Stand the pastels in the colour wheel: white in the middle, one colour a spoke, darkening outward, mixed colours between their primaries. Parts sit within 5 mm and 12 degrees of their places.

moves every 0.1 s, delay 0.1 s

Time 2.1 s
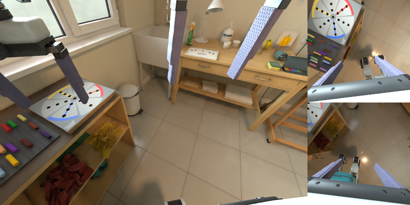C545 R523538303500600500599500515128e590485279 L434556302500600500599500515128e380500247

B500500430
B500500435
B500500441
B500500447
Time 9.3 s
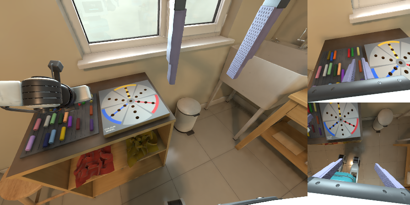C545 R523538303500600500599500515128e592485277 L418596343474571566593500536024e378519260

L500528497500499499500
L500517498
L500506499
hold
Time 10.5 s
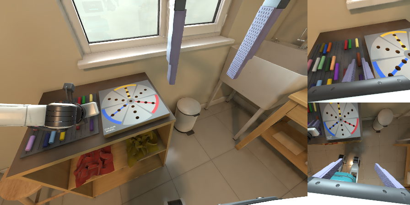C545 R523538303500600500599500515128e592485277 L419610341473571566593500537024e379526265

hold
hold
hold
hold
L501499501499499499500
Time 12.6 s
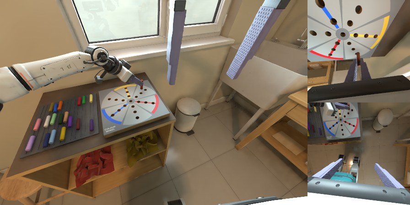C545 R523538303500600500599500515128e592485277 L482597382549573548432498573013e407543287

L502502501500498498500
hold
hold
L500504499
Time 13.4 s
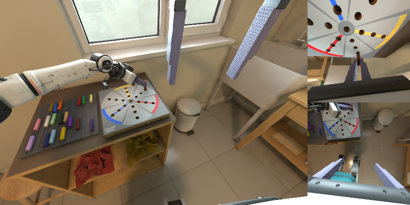C545 R523538303500600500599500515128e592485277 L483600382550571550429500571013e407545287

L500509500500500500511
L500505500
hold
hold
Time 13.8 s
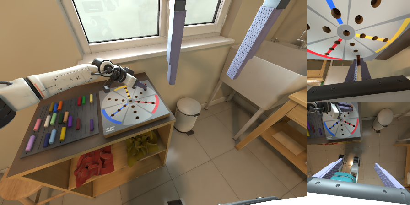C545 R523538303500600500599500515128e592485277 L483603383550571550429500571013e407547287

hold
hold
L499499498500500501500
L493495494501503504500
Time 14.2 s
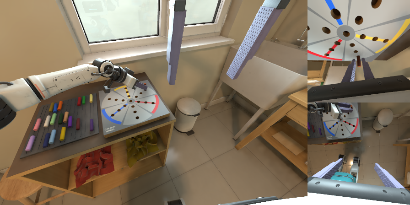C545 R523538303500600500599500515128e592485277 L483604382550571550429500571024e407547287

L484490487502507508500
L469484474503515517500
L455481462505523527500e470466483
L445483455506529535500
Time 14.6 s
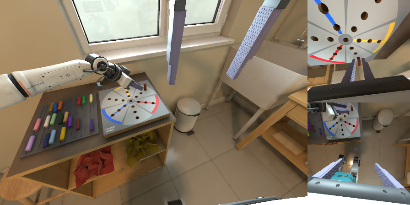C545 R523538303500600500599500515128e592485277 L476600376545576546439488578024e401542284

L441489452506533539500
L442493452506534541500
L443496453507534541500
L444500453507535541500
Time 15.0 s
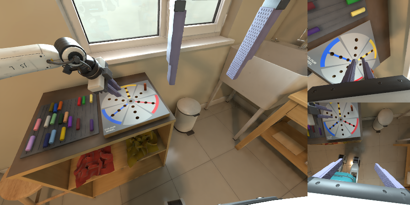C545 R523538303500600500599500515128e592485277 L451594356517590541497459591024e387527274

L445505453506535542500e477484469
L446510454506534542500e478491468
L449514456506532540500e476501466
L458517462506528534500e479509469
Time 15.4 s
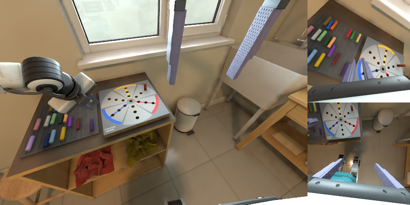C545 R523538303500600500599500515128e592485277 L427596335485585551565470569024e376521260

L468517469505523528500e482517473
L481514480502514518500e488519483
L492509491500506508500e495513493
L497504497500502503500
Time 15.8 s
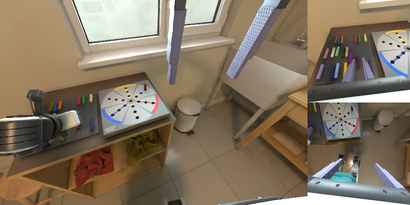C545 R523538303500600500599500515128e592485277 L413602322473571565591498541024e368528247

L499502499
hold
hold
L500505500
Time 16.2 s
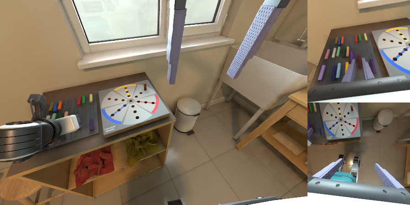C545 R523538303500600500599500515128e592485277 L412604321472570565592501539024e367529247

L500510500
L500513501500499499500
L500513500e499510502
L500510500e498510500
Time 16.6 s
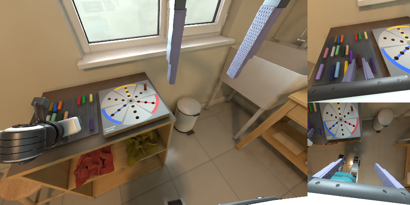C545 R523538303500600500599500515128e592485277 L412607321472571565592500540024e368531248

L500506500500500500486e498508499
L500503500
hold
hold
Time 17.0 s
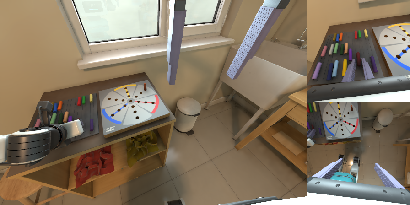C545 R523538303500600500599500515128e592485277 L412611321472571565592500540024e367535248

hold
hold
L501499501
L505494502499498497496
L512487506498494492500
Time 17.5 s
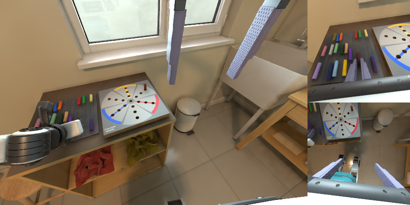C545 R523538303500600500599500515128e592485277 L412610321472571565592500540014e368535248

L526479513496486483500
L540473519493478474500
L553471523491473467500
L562473525490470462500
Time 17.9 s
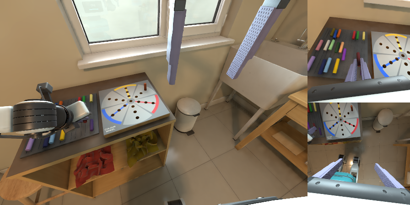C545 R523538303500600500599500515128e592485277 L423602327478581555579482559013e372529256

L567482526490469460500e525496530
L568491526491469460500
L567499526491468461500
L567505526491468460500
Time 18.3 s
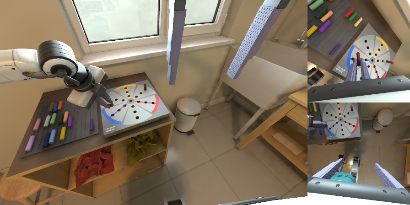C545 R523538303500600500599500515128e592485277 L452593338509592538524462589013e384527270

L567508526491468460500
L565509525491469462500
L556509522493473467500
L544508517495479474500e513523508
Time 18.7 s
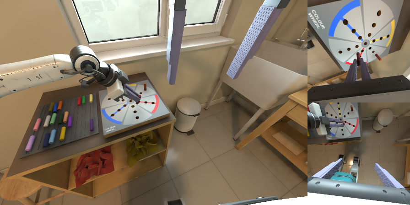C545 R523538303500600500599500515128e592485277 L481595350544582537460481590013e392540279

L527506510497487483500e506514503
L512504504499494492500
L503503500
L500502499
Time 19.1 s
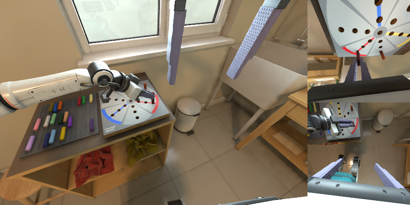C545 R523538303500600500599500515128e592485277 L495597355556571543439500579013e396547282

hold
L499501500500500500500
hold
hold
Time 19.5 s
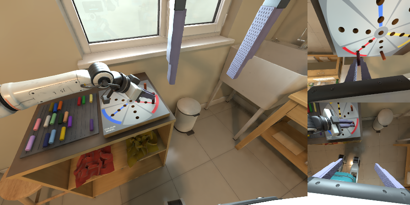C545 R523538303500600500599500515128e592485277 L495597355556570543438500579013e396547281

L500503499
L499506499
L499510500
L500512500
L500511500
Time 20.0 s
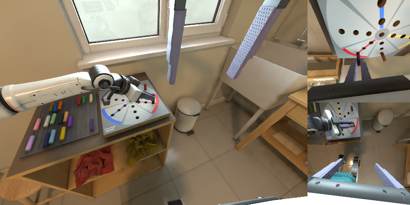C545 R523538303500600500599500515128e592485277 L495600355556571543438500579013e396548281

L500509500500500500511
L500505500
hold
hold
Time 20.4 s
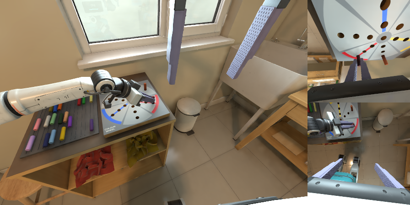C545 R523538303500600500599500515128e592485277 L495603355556570544438500579013e396550281

hold
hold
L500498500
L498495498
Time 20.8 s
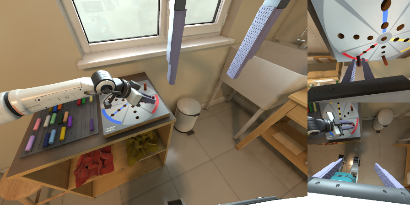C545 R523538303500600500599500515128e592485277 L495604355556571543438500579024e396550281

L493490496500501501500
L480484495502505506500
L466481494504511513500
L448485496506519524500
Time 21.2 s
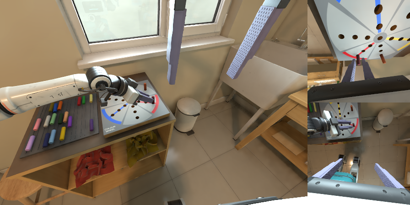C545 R523538303500600500599500515128e592485277 L490600353555572543441497581024e393547279

L433491499508526533500
L425495501509531538500
L421496503510533540500
L420496503510534541500e489476487
